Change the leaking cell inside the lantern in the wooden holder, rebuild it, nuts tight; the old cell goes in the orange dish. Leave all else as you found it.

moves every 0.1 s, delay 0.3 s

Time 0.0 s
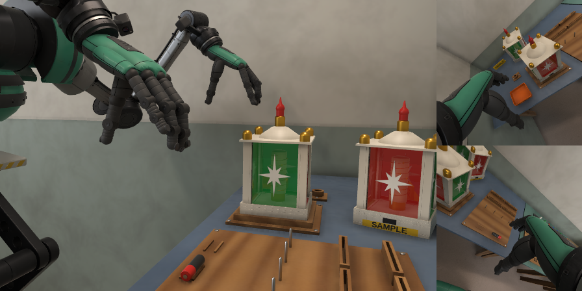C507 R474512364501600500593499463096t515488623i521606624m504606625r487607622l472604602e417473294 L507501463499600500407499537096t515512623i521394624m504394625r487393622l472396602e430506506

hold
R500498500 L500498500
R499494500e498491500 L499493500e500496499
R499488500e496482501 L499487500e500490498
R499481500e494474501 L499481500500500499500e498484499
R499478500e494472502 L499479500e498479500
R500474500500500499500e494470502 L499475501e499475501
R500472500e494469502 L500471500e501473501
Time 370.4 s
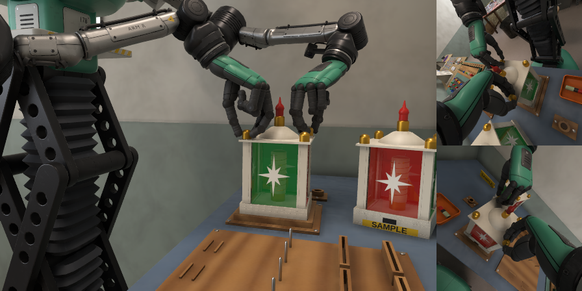C507 R512514408499600500600501493013t514533624i524561625m506561625r490541558l478541553e419484363 L545515425500600498583501556013t516468624i524440625m506439625r490459558l478459553e503455484

R501498499502437500500t500499500r500500501 L499499500498436499500t500501500i500498500m500498500r500500502l500500501
R501499499501438500500t500498500i500501500m500501500r500500503l500500502 L499498499498438499500r500500504l501502503e459519525
R501499500501438500500r500499504 L499498498498439499500t500501500r500501504
R500499500502438500500t501504500i500496500m500496500r500500508l501499507 L500499498499439501500t500495500i500504500m500505500r500500506l501501505
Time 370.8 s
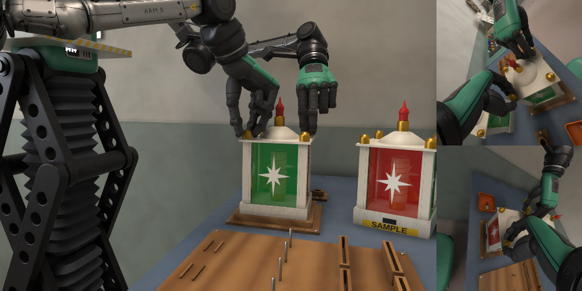C507 R512514408496600499571504570017t514531624i524563625m506563625r490540557l478540553e427476346 L544515426505600496512504599018t515470624i524437625m506436625r490460558l478459553e489467505

R500499499504438499500 L501499499499438505500t500496500l500500504
R500499500504448498500i500495500m500495500 L502499500499447506500t500496500i500504500m500505500
R500499500503470499500t500501500i499500500m500499500 L501500500500470503500t499500500i500501500m500502499
R500500500501501500500t500506498i499498499m500498499r500500499l500500499 L500500501501501501500t500495498i499502499m500504498r499500499l500500499
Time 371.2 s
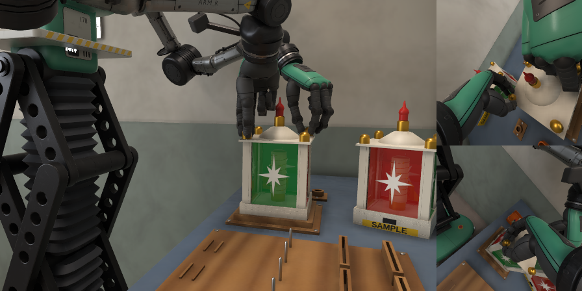C507 R513513407498600497494503600015t515532624i524562625m506562625r491540564l479540557e444467345 L544515426505600500434503575015t515468624i524438625m506437626r491460564l479461558e474475510

R499500500500533500500t500512496i499495498m500496497r500500497l500500497 L499500500501533500500t501489496i499504498m500505497r500500497l501500497
R499500500500554500500t500513496i499493498m500494497 L500500500501553500500t501490497r500500497e528478526
R499500501500562500500r500500497l501500497e451521481 L500499500500562500500t501490497i499505498r500500497l501499497
R499500501500563500500t502512496r500500497 L500499500500564500500t501490497i499506498m499506498r500500497l501500497
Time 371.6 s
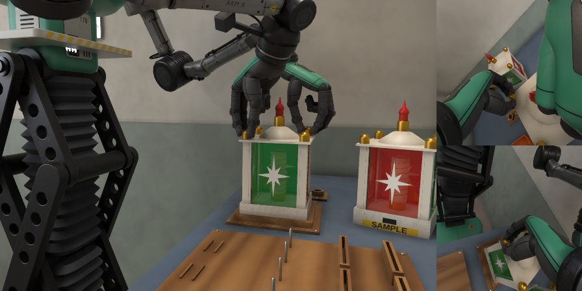C507 R513513407500600500467500595012t516534624i523560625m506560625r491540566l479539559e452463349 L544515425500600500416500554012t515466624i524439625m507439625r490460565l479461559e469480501

R499500501500563500500l501501498 L501499500500564500500t501489497r500500497l500500498e538479487
R499500501500563500500r499500497l500500498 L501499500499563501500r500500497l500500498
R499500501500563499500e466527530 L500499499499563501500r500500497l500500498
R499500501500563499500r500500497l500500498 L500499499500563500500t500489496l500499498
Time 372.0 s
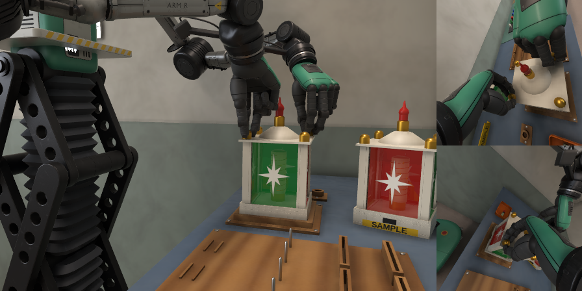C507 R512514407499600499550501587010t514534624i524559625m506560625r491540562l479539556e434471342 L544515426501600502485498599010t516465623i524440625m506440625r490460561l479461555e482470508

R500500501500563500500 L500499499500563500500
R500499500499552500500 L499499500500552500500t499488496r499499499l500499499
R499499500499530500500r500501498l500501498 L499499500500529500500
hold
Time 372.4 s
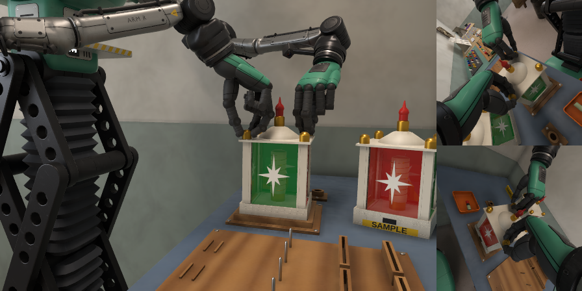C507 R512514408500600501598500517010t514535623i524559625m506560625r490540559l479540553e421480352 L545515426501600500567499574010t516465624i524440625m506441625r491460558l479460553e497462494

L499500500501501500500r500499499l500499499
Rr499501499l500501499
hold
R500500500t502507498i499497499m500497499r500501500 Lt500493498i500503499m500502499
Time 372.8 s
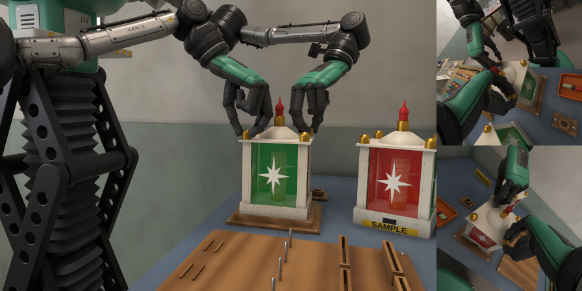C507 R512514408500600501598500480010t514535623i524559625m506560625r491541557l479541551e419485366 L545515426500600500589500545010t515465624i524440624m505441625r490459557l478459552e503455482

Rt500501500i500499500m500499500r501499500l500499500 Lt500499500i500501500m500501500
R500501500t500499500i500501500m500501500 Lt500501500i500499500m500499500l500501500
Rt500499500i500502500m500502500 Lt500501500i500498500m500498500
R500500500500489501500t500498500i500503500m500502500 L500500500498489500500t500501500i500497500m500497500
R500500500502466502500m500503500 L500500500494466500500t500501500i500498500
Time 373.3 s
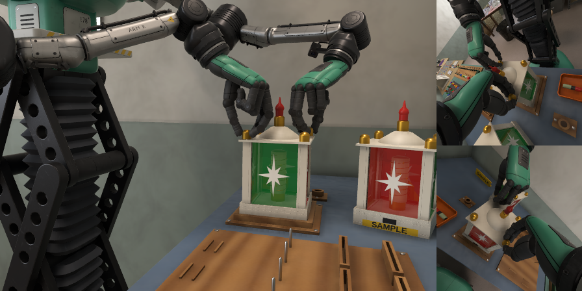C507 R512514408500600500598500480012t514533624i524560626m506560625r491541556l478541551e419485366 L545515426500600500589500545011t516467624i524440625m505440625r490459557l478458551e503455481

R501499500503446503500t500498500 L499499501492447500500
R500498500502438502500i500502500r500500502l501500501 L499499502495438499500t500500499
R500497500501437500500t501499500m500501500r499501505l501499505 L499498501497437499500
R500498499501438500500t501499500r499500505 L498498500498437500500t500501500m500499500r500501502l501500501
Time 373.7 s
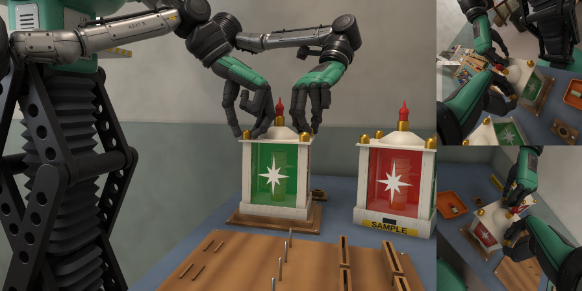C507 R512514408497600501599503510016t514531624i524563626m506563625r491540556l478541551e420484361 L545515425501600496572502569016t515469624i524438625m505437625r490459557l478459551e501458487

R501498499502438500500l500499503 L498499499498437500500i500499501m500498500r500503503l501501503
R501499499502439500500r500500502l500500502 L499499499499438499500t500502501i500498501m501498500r500501506e460521509
R501499500502439500500t500503500i500495500m500496500r500500505l500499504 L500499499499439500500t500497501i500502501m501505500r500500508l501501507
R501499500503438499500 L501499499499438504500t500496500i500505500m501505500
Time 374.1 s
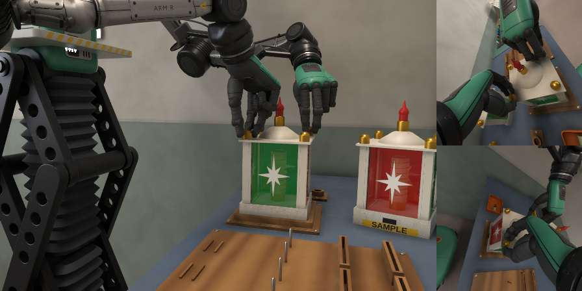C507 R512514408496600497556505582019t514530624i524564625m506564625r490541561l479540555e430474344 L544514426505600496493504600017t515469624i524438625m505437625r490459558l478459552e485469507

R500499500504446498500t500503501i500494500m500495501 L501500499499446506500t500495500i500506500m500505500
R500499500503468499500t500503501m500496500 L501500500499468504500t500498499i500502499m500501499l500500501
R499500500501498500500t501502499i499497499m500499499 L500500500501497501500t500493498i499503499m499504498r500499498l500500499
R499500500500530500500t501507497i499495498m500497497r500500498l500501498 L500500500502530500500t501488496i499505498m499506497r500500497l500500497
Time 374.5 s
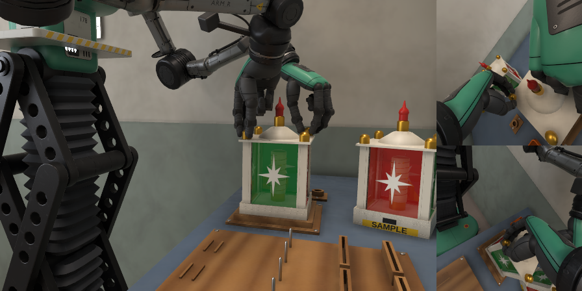C507 R513513407499600498475502597014t515532624i524560626m506561625r490540566l479539559e448465347 L544515425502600500421502561013t515467624i524439626m507439626r490460566l479461559e470478506

R499500500500552500500t501513495i498493497m500495497r500500497l501500497 L500500500501552500500t501487496i498506498r500500497
R499500500500562500500t501511496i499495498l501501497e451522481 L500500500500562500500t501487496i499507498m500507498r500500497l501500497e536475521
R500500501500564500500t502512496i499495498r500500497l501501497 L501500500500563500500r500500497
R500499501500563500500r500500497 L501500500500564500500r500500497l501499498
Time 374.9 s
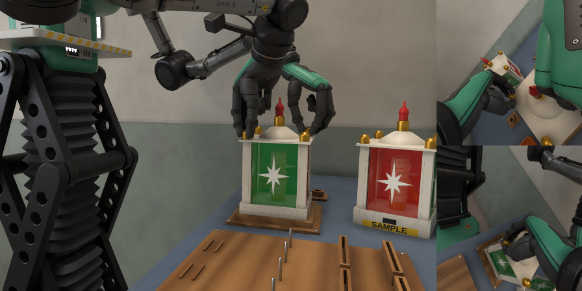C507 R513513407500600499484501599011t514533624i524559625m506560625r490540565l478539558e449465348 L544515425500600501426499568010t516465624i524440625m506440625r490460564l479461557e469479502

R500499501501563499500t503511497r500500497l500500498e460522512 L501500500500563501500m500506497r500500497l500500498
R500499501500563499500m499494498r500500497l500500498 L501500499500563501500
R500499501500564499500 L500500499500563501500r500499497l500500498
R500500501499564499500r500501497l500501498 L500500499500563500500
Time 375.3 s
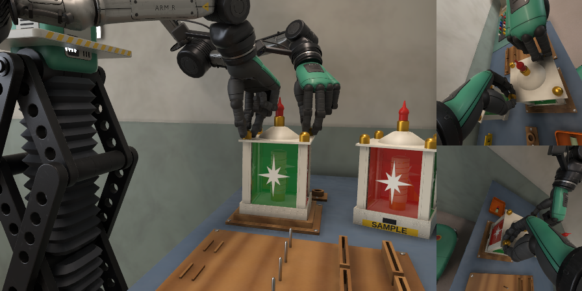C507 R512514408499600499565502576010t514534623i524558625m506560625r490540561l479540555e431473343 L544515426501600501505499600009t516465624i524441625m506440625r490460561l479460554e485469506

R500500500500555499500e493516546 L500500499500554500500
R500499500499532500500e503505522 L500499499501532500500t500487496r499499499l500499499
R500499500499512500500t502506498i499497499m500497498 L499500499501512500500t500492498i499503499m500503499r500499499
Rt500501500i500499500m500499500r500500501e504499497 Lt500499500i500501500m500501500r500501500l500500501
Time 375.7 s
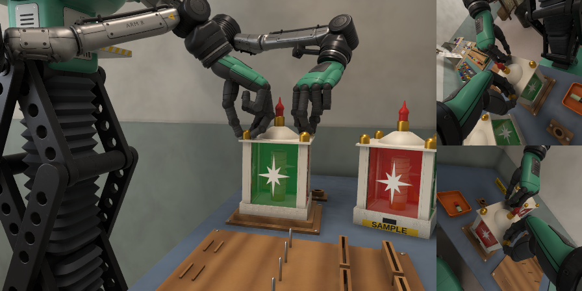C507 R512514408499600500600501498010t514534623i524558625m505560625r490541558l479541552e419483358 L545515426501600500579500561009t516465624i524441625m506441625r490459558l479460552e500459489

R499500500500491500500t500499500i500501500m500501500l500500501 L499500500499491500500t500501500i500499500m500499500r500501501l500501501
R500499500502468502500t500499500i500501500m500502500 L499499501495468501500t500501500i500498500m500498500
R500499500503448503500t500498500i500502500m500502500 L499499501492447500500t500501500i500498500m500497500
R501498500502438502500t500498500i500502500m500502500 L499499502494438500500t500501500i500497500m500497500
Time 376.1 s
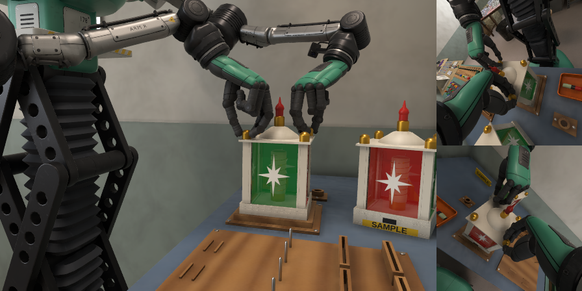C507 R512514408500600500598500481012t514533624i524559625m505560625r490541558l478541552e420484363 L545515425501600500589499546011t516467624i524441626m506440625r490459557l479460552e503455482

R500498500501437501500t500498500 L498499501497437500500t500502499
R500498499501437500500t500499500i500503500m500502500r500499502l500499501 L499499500499437499500e455523537
R501498499502437500500t500499500r500500503l501498503e537477489 L499499499499437499500t500501500i500498500m500499500r500500502l501500502
R502498499502437500500m501501500r500500504 L499499499498436499500t500501500l501501504
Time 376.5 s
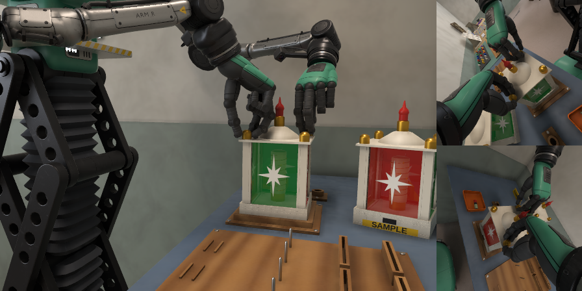C507 R512514408496600499587504549016t514531624i524562625m505563625r490541558l478541553e425478348 L544515426503600494538504592016t516469625i524438626m506437625r490460558l478460553e493465499

R501499501502437500500t501503501i499495500m501496500r500500506l501499506 L499499499499437500500t499497501i499505500m501504501r500500508l500501507e459526490
R500499500503436498500i499495500l500500504 L501499499499437504500t500496500m501504500l500500505
R500499500504445498500t501504500i500495500m500495500 L502499500499445506500t500496500i499506500m500505500
R500499500504468499500t500502500i500499500m500499500 L501500501499467504500t500499499i500502499m500502499r500500501
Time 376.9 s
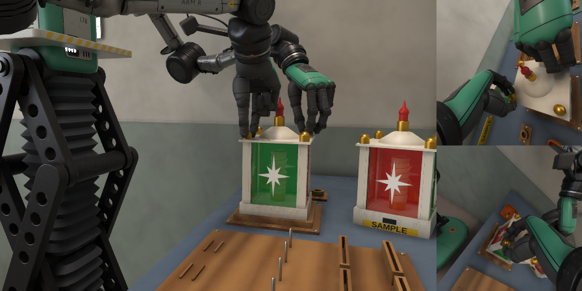C507 R512513407497600496518504598019t514530624i524564625m506564625r491541562l479539556e439468342 L544515426506600499453504588019t515470624i524436626m506436625r490460560l479461555e477473510

R500500500501498500500t500507498i499497499m500498499r500500499l500500499 L500500501501497501500t500494498i499503498m500504498r500500499l500500499
R499500501500530500500t500512496i499495498m500496497r500500497l501500497 L500500500501530500500t501489497i499505498m500506497r500500497l501500497
R499500501499552500500t500513495i499494497m500494497 L500500500501552500500t501487496i499506498m499508497
R499500501500562500500t501511496i499495498r500500497l501501497 L500500501501562500500m499507497r500500497l501499497e538475523
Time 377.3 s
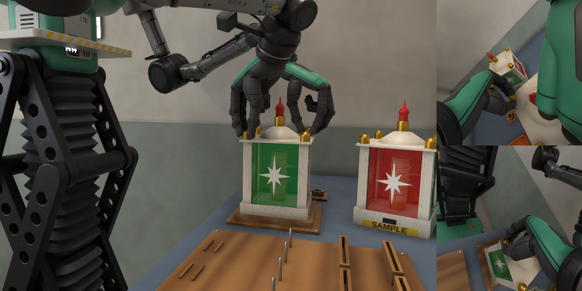C507 R513513407500600500459500591013t516533625i524560626m506561626r490541566l479539559e453462349 L544515425500600499411500546012t515467624i524441625m506439626r490460566l479461559e466482498

R499500501501563500500t502512496r499500497l501500497 L501500500500564500500i499506498r500500497
R499500501501563500500l500500498e457520497 L501500500500564500500r500500497l500500498
R499499501501563500500r500500497l500500498 L501500500499563500500r500500497l500500498
R499500501500563500500l500500498 L501500500499564501500
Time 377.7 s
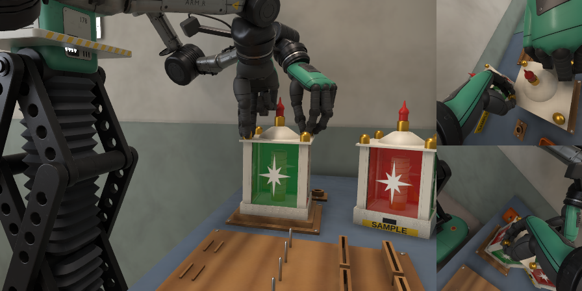C507 R512514407500600498528502596010t514534624i523558625m507560625r491541562l479539556e440467342 L544515426500600502462499592009t516465623i524442625m506440625r490460562l479460556e476475506

R500500501499563499500m499493497r500501497l500501498 L501500499500564501500r500499497l500499498
R500500501499563500500 L501500499500564500500
R500500500499555500500 L500499499500555500500
R500500500499533500500i499495498r500501498l500501499 L500499499500532501500t498488496r499499498l500499498
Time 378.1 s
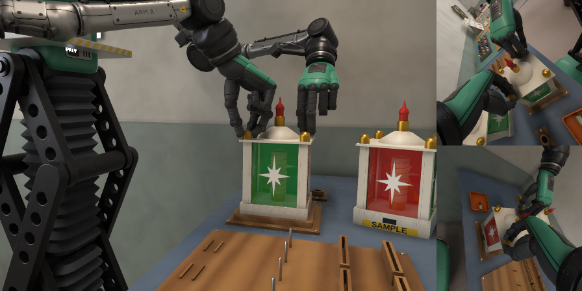C507 R512514408499600500591501541010t514535623i523559625m507561625r490540559l479539553e425476345 L544515426500600501547499588009t516465624i524442625m506440625r490460559l479460554e492466499

L500499499500512501500
R499500499t502509498m500494498l500501499
Rt502507498i499497499m500496498r499501499 Lr500498499
Rt501504499i500498500m500497499r500501500 Lt499493498i499503499m500503499r500499500
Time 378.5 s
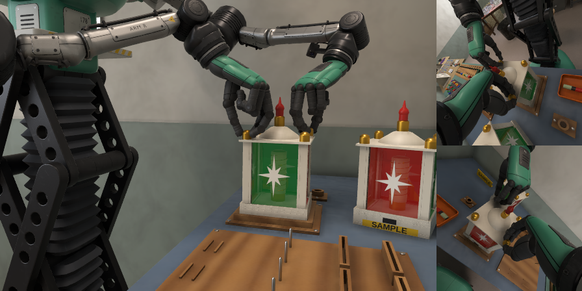C507 R512514408500600500598500481010t515535624i523559625m506561625r490542557l478541552e420484363 L545515426500600500589500546009t516465624i524442625m505440625r490459557l478459552e503455482

R500500499500500500500t500501500i500499500m500499500r500500501 L500500499t500499500i500501500m500501500r500501500
Rt499499500i500500499m500501500r500499500 Lt500501500i500499500m500499500
Rt499499500i500501500m500501500 Lt500501500i500499500m500498500
R500500500500492500500t500498500i500502500m500502500 L500501499500492500500t500502500i500498500m500498500
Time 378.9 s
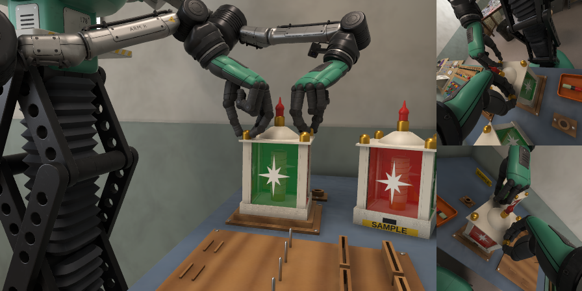C507 R512514408500600500598500481011t515534624i524560625m506561625r490543556l478541551e420484363 L545515426500600500589500545010t516466624i524442625m505440625r490457556l478458551e503455481

R500500500500473500500 L500501499500473500500i500497500m500498500
R500500500500456500500 L499500500500456500500t499501500
R500499500500448499500t500499500i500501500r500500502l500499502 L499499501500448500500
R500498500501446499500t500498500i500502500m500501500r500499504l501498503 L499499501499447499500
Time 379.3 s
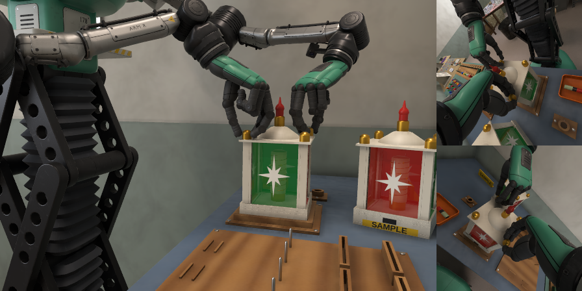C507 R512514408499600500599500488015t515532624i524562625m506563625r490542556l478541551e420484362 L545515425500600500585500552015t516468624i524440625m505438625r490459556l478458551e503455482

R500498500501446500500l501498505 L499499501499446499500
R501498499501447500500r500499506 L499499501499446500500i500499500m500499500r500501502l500501501
R501499499501447500500t500499500i500501500 L500499500499446500500t500501500i500498500r500499504l500501503e465518522
R501499499502447500500t500504500i500496500m500495500r500500505l500500504e534483501 L500500500499447499500t499496500i500504500m501504500r500501510l501502509
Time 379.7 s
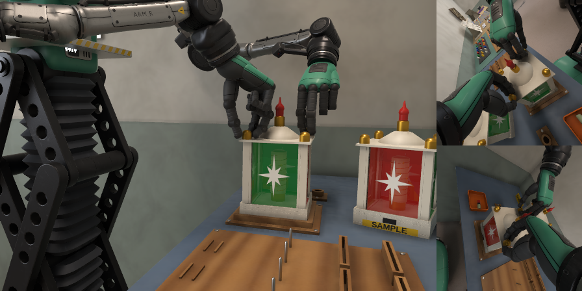C507 R512514408500600498583501556018t515530624i524563625m506564625r490541559l478540553e424477346 L544515425500600501531499595017t516469624i524438625m505437625r490459556l478458551e493465498

R501498500502446501500t500505500 L499500499499447499500
R500498501501453500500i500496500m500495500 L499499500499454499500m501505500
R501498501501473500500m500499499 L500499500499473500500t501498499i499501499m500501499l500500501
R500499501500498500500t501507498i499497499m500496498r500500499 L500500500500498500500t502490496i499504498m499505497r500499498l500500498
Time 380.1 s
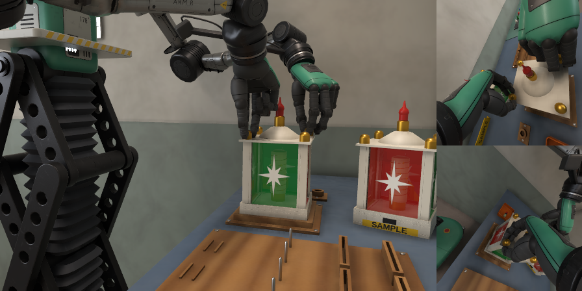C507 R512514407500600499523501597016t515531624i524562625m506562626r490540565l479539558e437468340 L544515426500600501458499591014t515468624i524438625m506438625r490460563l479461557e480472507

R499500500500526500500t501515495i499494498m500493497r500500497l501500497 L499500500501526500500t503481493i498508497m499509495r500500497e515490506
R499500500500545500500t501514495i499495498m500494497 L500500500501545500500t503479492i498510497m499509496r500500497l501500497
R499500501500552500500i499495498r500500497 L500500500501553500500r500500497
R499500501500553500500t502515495i498494498m499493497r500500497l501500498 L500500500500554500500r500500497l501499497
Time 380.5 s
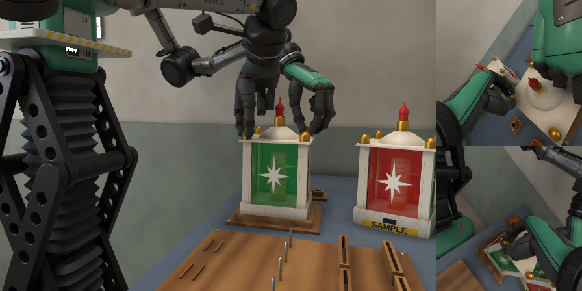C507 R513513407500600499497501600012t516533624i524560625m506560625r490540566l479539559e446465344 L544515425500600500436500577010t515466623i524440625m506440625r490460565l479461559e473476506

R499500501501554500500t502517494i498493498m499492497l501500498e467520508 L500500499500553500500r500500497
R499500501501554500500t503519493i498492497m500491496r500500497l500500498 L500500499500553501500t501482493r500500497l500500498
R500500501500554500500t503520493i499491497m500490496r500500497l500500498 L500501499500554501500r500499497l500500498
R500500501499554500500l500500498 L500501499500554500500
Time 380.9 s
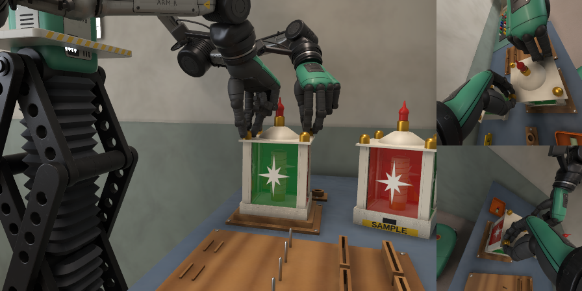C507 R512514407499600499563501578010t514535624i523559625m506559625r490540562l479539556e433470339 L544515426501600501503499600008t516464623i523440625m505441624r490460561l479460555e485469507

R500500501499554500500r500501497l500501498 L500501499501554500500r500499498l500499498
R500500501499546499500 L500500499501546500500
R500500500499527499500 L499500499501527500500
R500500500499510500500r499501499l500501499 Lt500481493r500499499l500499499
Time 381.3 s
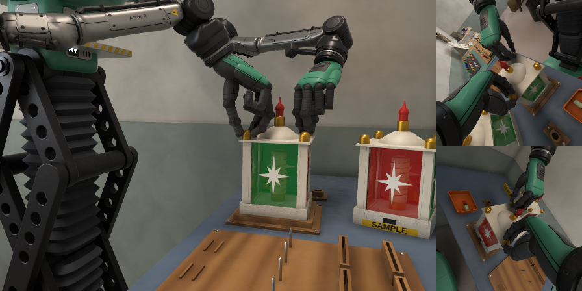C507 R512514408499600500599501514009t514535624i524559625m506559625r490540559l479539553e423479350 L545515426501600500570500572008t516465623i523441625m505442624r490459558l479460553e498461493

hold
Rt503518493i498492497m500491496r500501499l500501499
Rt502510497i499496499m500495498 Lt500488496i499506498m500504499
Rt500502500i500499500m500499500r500499500l500499500 Lt500498500i500501500m500501500
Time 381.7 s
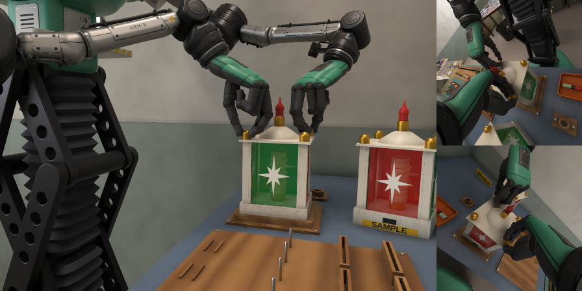C507 R512514408500600500598500481009t515535624i524559625m506559625r490541557l478541552e421484362 L545515426501600500589500545008t516465623i523441625m505442624r490459557l478459551e503454482

Rt500499500i500501500m500501500r500499501l500499501 Lt500501500i500499500m500499500
Rt500499500i500501500m500501500 Lt500501500i500498500m500498500
R500501500500491500500t500499500i500502500m500502500 L500501500500491500500t500501500i500497500m500497500
R500501500500469500500t500498500i500503500m500503500 L500501500500468500500t500501499i500497500m500497500
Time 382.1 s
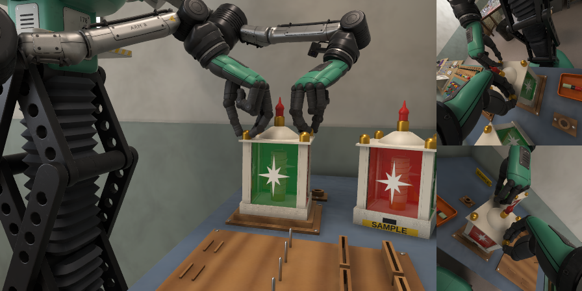C507 R512514408500600499598500481011t515534624i524560625m506560625r490541556l478541551e421483362 L545514425501600500589499545010t516466624i524440625m505441624r490458557l478458551e503454482

R500500500501448500500t501504499i499498500m500497499r500499509l501499507 L499501500499448500500t499500500i500504500m501503501r500502510l501503508
R500498499501439500500t501511497i499494499m500493498r500500507l501499506 L499500501499438500500t500493499i500503500m501502500r500502509
R500497499501446499500t502518494i498491497m500490496r500501502l501500502 L499498501499446500500t501484496i499507498m500506498r500500504l500501504
R500497499502468499500t502522491i498490496m499489495r500500497l501501498 L500498501499468500500t503477492i498509496m500508495r500500497l500499498
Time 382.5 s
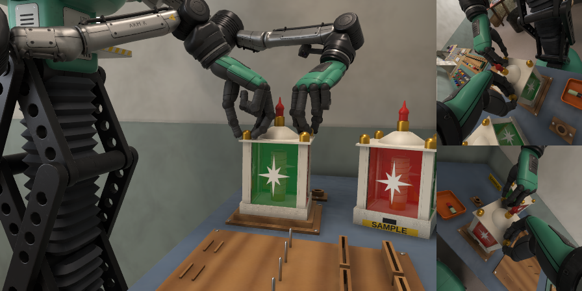C507 R512514408499600499600501508016t515532624i524562625m506563625r490541557l478540552e421482358 L545515425501600501573499568016t516469624i524437625m505438624r490458557l478459551e501457486

R500498500502498499500t501521492r500500497 L500499500499498500500m500509495r500500497
R500498501501530500500t500519493i499492497m500491496r500500497l500500498 L500499499500530500500i498510496m500510495r500500497l501499498
R500499501500552500500t499515495i499494498m500493497l500500498 L499499498500552500500r500500497l501499498
R500499501500561500500t500517494i499493498m500491496r500501497l500500498 L500499499500562500500m499510496l500499498
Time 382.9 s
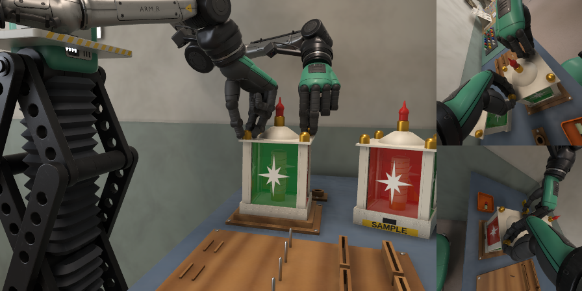C507 R512514408500600499578501563009t517535624i523559625m506560625r490540561l479540556e427474342 L545515426500600501523499597009t514465624i523441625m506440625r491460562l479460556e491466502

R500498500500555500500t500520493i498492498m500490496l500501498e493519548 L500498499500554500500t502479492r500499497l500500498
R500498500499533500500t501521492i498492497m500490495r499501498l500501498 L499498499500532500500
Rr499501498 L499498500m500508496l500499498
Rt501519493i499493497l500501499 L499498500r499499499
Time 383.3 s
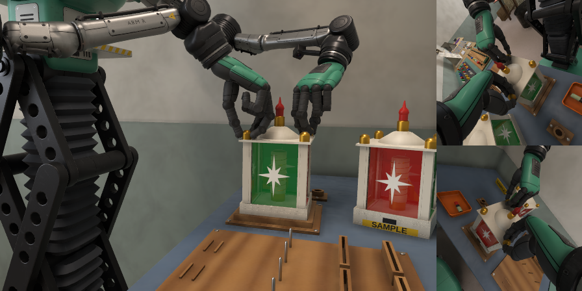C507 R512514408499600500600501499009t515535624i524559625m506560625r490541558l479540553e421481354 L545515426500600500580500560009t516465624i523441625m506441624r491460559l479459554e500459489

Rt501517494i499494498m500491496r500501499l500501499 L499498500501500500500
Rt500512496i499496499m500494498 Lt501482494i499509497m500507497
Rt500505499i500498500m500497499 Lt500492498i500504499m500503499
Rt500500499i499500500m499500500r500499500l500499501 Lt500501500i500499500m500499500r501500500
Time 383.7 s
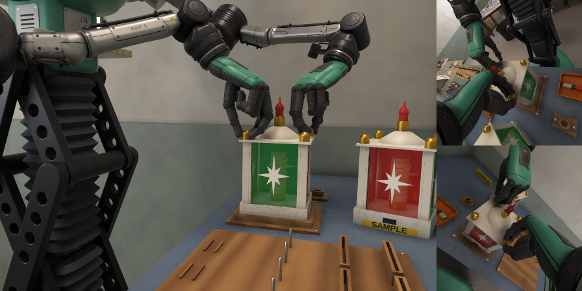C507 R512514408499600500598500481009t515535624i523559625m506560625r490542556l478542551e421483362 L545515426500600500589500545009t516465624i523441625m506441624r490458557l478458552e503455482

Rt500499500i500501500m500501500
R499499499500499500500t500499500i500502500m500502500 L500500500500498500500t500501500i499498500m500498500
R499499499500480500500t500499500i500502499m500502499 L500500500500480500500t500501500i500498500m500498500
R500500500500457500500t500498499i500502499m500502499 L499500500499457500500i500498500m500498500
R500500500501442500500t500498500 L499500501499442500500t500501500
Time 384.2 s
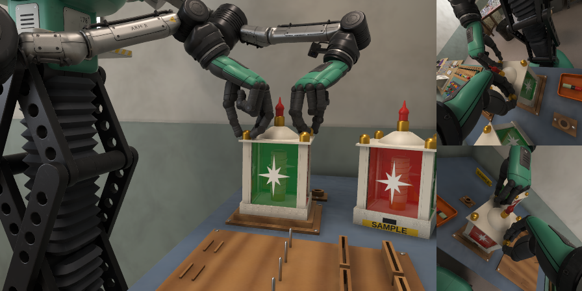C507 R512514408500600499598500481013t515533624i523560625m506561626r490542556l478541552e422483362 L545515425500600500589499545013t516468624i524439625m506440625r491458557l478458551e503454481

R499499500501437500500t500501501i500501501m500499501r500499507l501498506 L499499501499437500500t499500500m501500501r499501507l500502507
R499499499501437500500t500503501i500498501m500496501r500499510l501498508 L499499501499437500500i500503501m501503501r499501509l500503508
R501499498501439500500t500505500 L499499500499438500500m500504500r499501508
R501498499502457500500i500495500m500495500 L499499500498456499500i500505500m500504500
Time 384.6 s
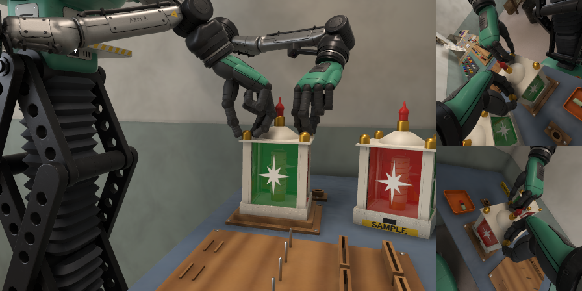C507 R512514408499600499596501529017t515531624i523562624m506564625r490541556l478541552e423479350 L545515425500600501557499582016t516469624i523437625m506438625r491458557l478458551e497462494

Rt500507498i500498499m500497498 L500499500499481499500t500496499i500501499m500503499r500500501
R499500501501514500500t501515495i499494498m500494497r500500497l500500498 L501500500500515499500t501487497i499504498m500506497r500500498l501499498
R499500501500542500500t501519493i499494497m500493496l501500497e475516507 L501501500501543500500t502483495i499506498m499508496r500500497
R499500501501559500500t502517494r500500497 L500500500501559500500t501484495i499507498m499508496r500500497l501499497
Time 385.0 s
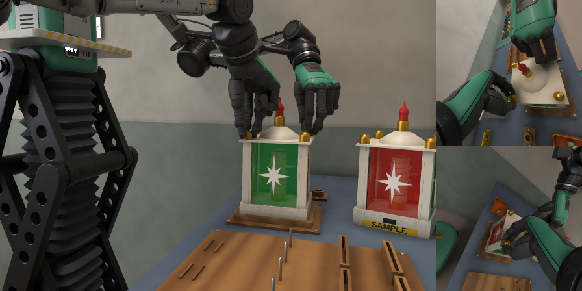C507 R513514407500600498547502588013t515533625i524561626m506561626r490540566l478539560e435468339 L544515425500600500482500598014t515469624i523440626m506440626r490460566l478461559e484469508

R500500501501563500500t503518493i499493497m500491495r500500497l501501497 L500500499500564500500t500483494i499508497m499509496r500500497
R500500501500564500500t503519493i498491497m500489495r500500497 L500500499500564501500t500481493i499509497r500500497l501500498
R501499500499563500500t503520492l500500498 L500500499500562501500t500480492m500510495r500500497l500500498
R500498500499545499500m499489495r500500497l500500498 L500499499500544501500r500500497l500500498
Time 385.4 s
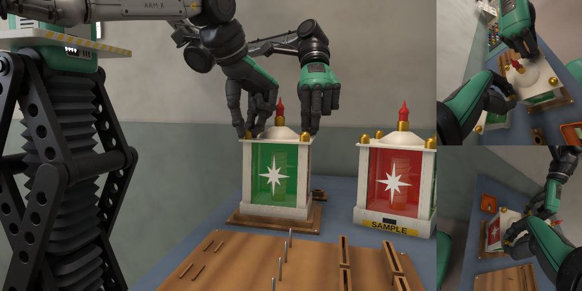C507 R512514408499600499580501560010t514536624i524560625m506561625r490540563l479539557e427473342 L544515426501600501526499597010t516466624i523441625m506441625r490460563l479460557e492465502

R500499500499521499500l500500498 L500499499500521500500l500500498
Rr500501497l500501498 Li498508497r500499497l500499498
R500499499 Lt498486495i498506497m500508496l500499498
Lt498488496i498505498m500507497r500499498l500499498
